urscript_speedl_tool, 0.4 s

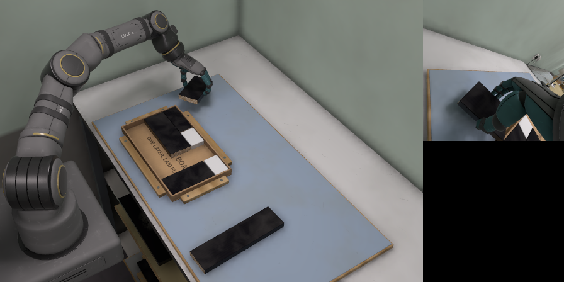R -51 936 1173, 3 100 6, 90 0 -43, 54, tips 13 6 105, 17 72 105, 3 73 105. Base. Camera 1007, -1 70 71, 100 1 0

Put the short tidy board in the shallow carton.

speedl(in_tool([-0.207, 0.105, -0.037, 0.05, 0.03, 0.63]), a=5)
rq_move(132)
set_thumb([0.000, 0.000, 0.000])
set_index([0.000, 0.000, 0.000])
set_middle([0.000, 0.000, 0.000])
set_base([0.000, 0.000, 0.000])
